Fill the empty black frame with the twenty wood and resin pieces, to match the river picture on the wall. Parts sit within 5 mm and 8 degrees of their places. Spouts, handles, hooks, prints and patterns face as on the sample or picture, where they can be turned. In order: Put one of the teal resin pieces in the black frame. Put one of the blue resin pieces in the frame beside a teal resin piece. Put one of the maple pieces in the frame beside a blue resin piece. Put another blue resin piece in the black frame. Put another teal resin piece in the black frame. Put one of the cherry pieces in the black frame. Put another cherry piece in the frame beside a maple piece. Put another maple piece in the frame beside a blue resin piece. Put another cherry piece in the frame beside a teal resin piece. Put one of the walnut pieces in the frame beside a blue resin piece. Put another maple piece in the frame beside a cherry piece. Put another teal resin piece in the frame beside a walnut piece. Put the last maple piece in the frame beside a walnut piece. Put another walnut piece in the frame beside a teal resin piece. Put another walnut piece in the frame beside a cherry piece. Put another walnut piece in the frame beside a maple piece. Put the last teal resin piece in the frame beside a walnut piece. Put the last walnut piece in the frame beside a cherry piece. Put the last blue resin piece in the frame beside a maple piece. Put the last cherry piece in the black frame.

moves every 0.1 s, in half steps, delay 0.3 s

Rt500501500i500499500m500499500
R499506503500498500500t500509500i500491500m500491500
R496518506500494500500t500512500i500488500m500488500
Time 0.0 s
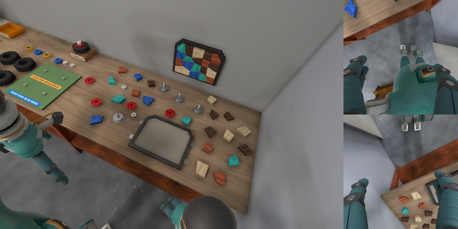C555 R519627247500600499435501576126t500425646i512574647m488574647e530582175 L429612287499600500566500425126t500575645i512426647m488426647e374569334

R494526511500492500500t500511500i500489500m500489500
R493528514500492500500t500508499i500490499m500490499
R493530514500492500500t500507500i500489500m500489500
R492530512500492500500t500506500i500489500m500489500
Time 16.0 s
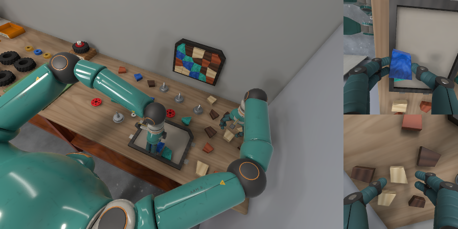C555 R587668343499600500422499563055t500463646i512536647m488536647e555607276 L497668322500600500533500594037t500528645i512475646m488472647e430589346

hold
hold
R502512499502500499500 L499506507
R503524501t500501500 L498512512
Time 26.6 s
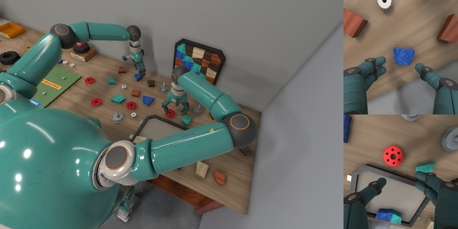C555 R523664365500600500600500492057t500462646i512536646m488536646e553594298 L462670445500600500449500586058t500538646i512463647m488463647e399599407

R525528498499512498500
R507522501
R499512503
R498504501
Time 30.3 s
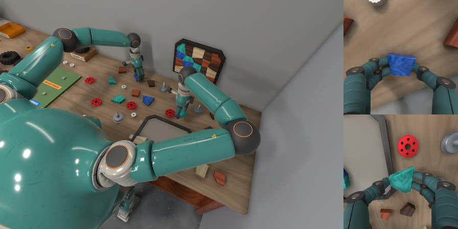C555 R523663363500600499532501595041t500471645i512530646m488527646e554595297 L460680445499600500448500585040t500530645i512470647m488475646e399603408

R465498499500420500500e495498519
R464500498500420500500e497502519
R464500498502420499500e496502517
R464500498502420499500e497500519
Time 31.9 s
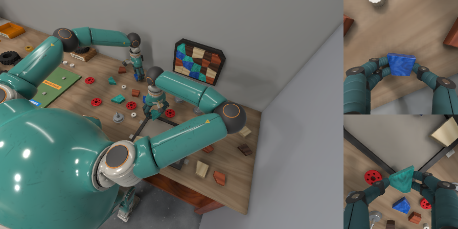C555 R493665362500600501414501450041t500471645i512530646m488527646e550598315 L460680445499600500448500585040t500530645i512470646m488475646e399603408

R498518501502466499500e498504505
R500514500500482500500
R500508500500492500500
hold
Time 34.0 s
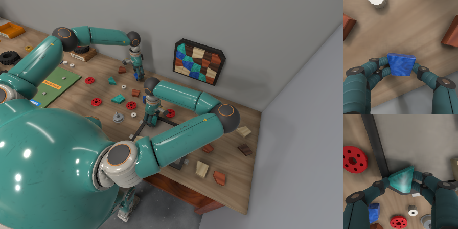C555 R492677362500600501446501416042t500469645i512530646m488527646e550604317 L460676445499600500450500587040t500530645i512470646m488475646e398600408

R508458492500520500500t500495500i500504500m500506500 L523462410501578502500
R518446481500538500500i500503500 L524482401500578500500e498468490
R541454463500556500500 L525496399500578500500e501478491
R561474444498570501500m500503500 L527498398500578500500
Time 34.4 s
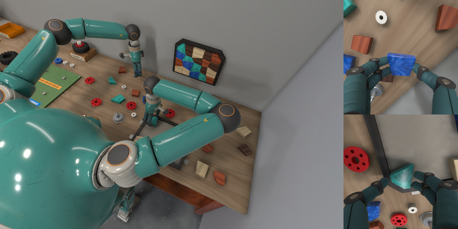C555 R492673361500600501444501417047t500467645i512533646m488530646e550601315 L463663434499600501495499600040t500530645i512470646m488475646e395592407

R571490436498576501500 L526504396499578503500
R574496434500578500500 L528498397500576500500
R574500432500578500500 L527500398500576500500
R572500433498576501500 L525500399500578500500
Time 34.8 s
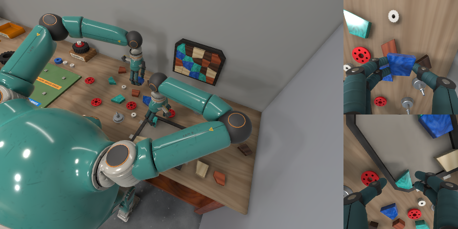C555 R502665352500600500413501450055t500463645i512536646m488535646e554597296 L469662411499600501552499585040t500530645i512470646m488475646e397588405

R572500435498576501500 L524500397500578500500
R575500436500576500500 L525500399500578500500
R574500434500576500500 L525500399498578501500e546502476
R572500433500576500500 L525502399498576501500e550500470
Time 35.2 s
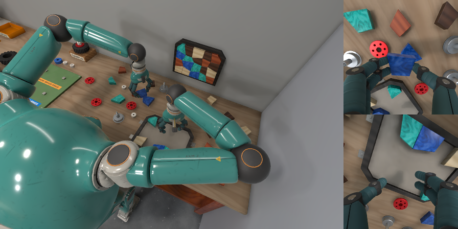C555 R517664337500600500400500506055t500463645i512536646m488536646e553595270 L474662389500600501591499542040t500530645i512470646m488475646e404588402

R572500433500576500500e458498411 L524506401500574500500
R572500435500576500500e457500423 L523514410500570500500
R574500434498576501500e456498432 L517530432500560500500
R574500434498576501500e456496442 L510538457499548498500
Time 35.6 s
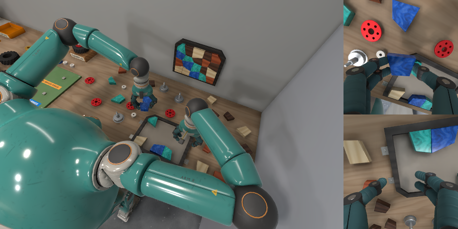C555 R533664323500600500420500560055t500463645i512536646m488536646e545594248 L480662367500600501599500485040t500530645i512470646m488475646e415589395

R572500435500576500500e460496452 L505536481497532499500
R571500436500576500500e463494459 L501528493498518501500
R570500438500574500500e470492469 L500514500
R566504440499570498500e476494480
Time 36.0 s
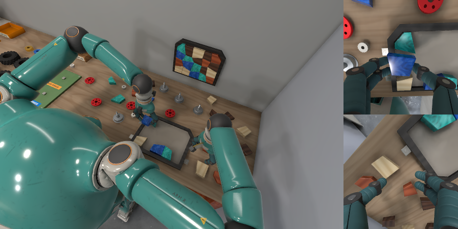C555 R549664308499600500467500594055t500463645i512536646m488536646e535593234 L483668354501600500584500445040t500530645i512470646m488475646e422594392

R552514454499558498500e486496488
R536526467500546500500
R519528483500528500500
R505524496
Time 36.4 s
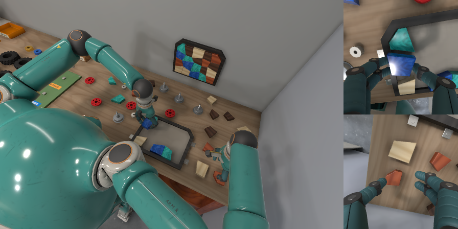C555 R563665294500600500521500598055t500463645i512536646m488536646e530592229 L483671353500600500581500441040t500530645i512470646m488475646e422595392

R500514500499502498500
hold
hold
hold
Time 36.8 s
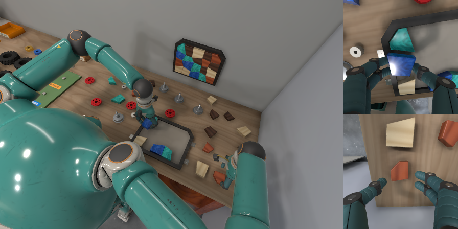C555 R567670291500600500537500593055t500463645i512536646m488536646e530591230 L483671353500600500581500442040t500530645i512470646m488475646e422595392

R496512502 L505506502
R492524501 L508514503502502499500
R494530500499500503500t500504500i500497500m500497500 L505518502
R496530502t500502500m500498500 L503518501
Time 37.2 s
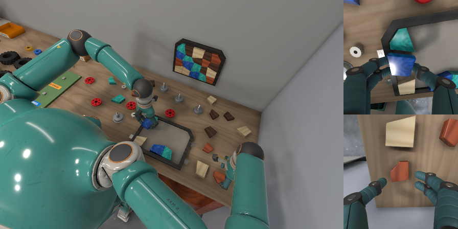C555 R566671291500600500538500593055t500463645i512536646m488536646e530591230 L484671354500600500581500442040t500530645i512470646m488475646e422595392

R498526501500500500500t500504500m500497500 L501518502
R500520500i500497500m500497500 L500514500
R499512498t500504500i500495500m500495500 L500506500
Rt500504500m500495500
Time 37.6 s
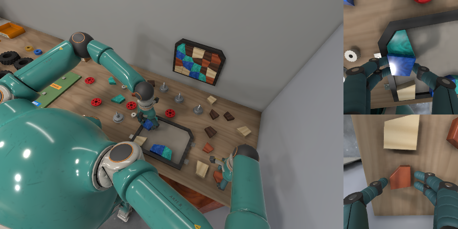C555 R565678291499600500538500593051t500466645i512534646m488534646e532591232 L484675354501600501581500441040t500530645i512470646m488475646e423598392

R502500499t500504500i500495500m500495500
Rt500504500i500495500m500495500
Rt500500501i500500501m500499500
Rt500504499i500498499m500497499
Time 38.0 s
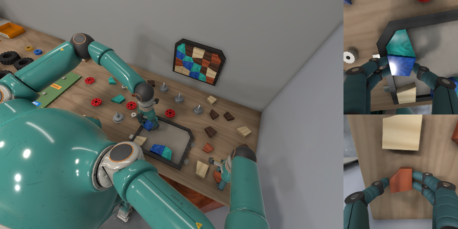C555 R565679291500600500538500593043t500469645i512529646m488530647e532591232 L484676354501600501581500441040t500530645i512470646m488475646e423598392

Rt500509498i500495499m500494499
Rt500512497i500492498m500492498
R500498500 Lt500492499i500507499m500506499
R500488500t500511497i500491498m500491498 L500502500t500497500i500502500m500502500
R500474500500496500500 Lt500501500i500499500m500499500
R497458503500474500500e491506489 Lt500502500i500498500m500498500
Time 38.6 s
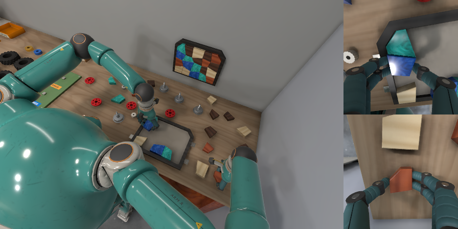C555 R566679291500600500538500593041t500471645i512528647m488529647e532591232 L484676354501600501581500441040t500530645i512470646m488475646e423598392

R494448507500450500500e491506489 L500496500t500503500i500497500m500497500
R486448519500432500500e498506494 L500484500t500503500i500497500m500497500
R478454531500424500500e508508503 L499470503t500503500i500497500m500496500
R472464542499422498500e516508513 L493454514500494500500t500503500i500497500m500493500
